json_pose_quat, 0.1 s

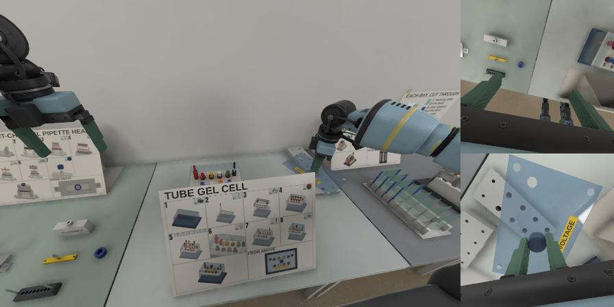R 532 -406 1017, 0 0 -100, -82 57 0, 27. L 505 298 1201, 0 0 -100, 0 -100 0, 110. Base. Camera 155 -15 1406, 79 -13 -60, -17 -99 0
{"right": {"position": [0.532, -0.406, 1.017], "rotation": [0.003, 0.462, -0.887, 0.001], "gripper": 0.027}, "left": {"position": [0.505, 0.298, 1.201], "rotation": [0.000, 1.000, 0.000, 0.001], "gripper": 0.110}, "base": [0.000, 0.000, 0.000]}

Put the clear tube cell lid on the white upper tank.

{"right": {"position": [0.570, -0.357, 1.037], "rotation": [-0.001, 0.537, -0.843, 0.004], "gripper": 0.000}, "left": {"position": [0.504, 0.298, 1.201], "rotation": [0.001, 1.000, 0.000, 0.001]}}
